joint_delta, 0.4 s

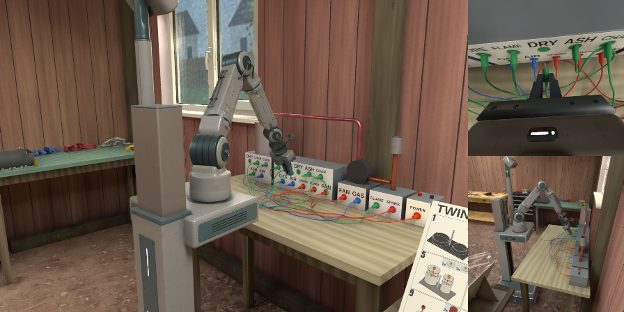R joints -22 35 -17 117 42 1 -25, 611 51 114, 49 -6 -87, -12 -99 1, 12. Torso joints 569. Base. Camera -765 -890 522, 71 67 -19, 68 -73 -2

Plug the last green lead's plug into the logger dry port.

R499529480445496531505496 B500500500
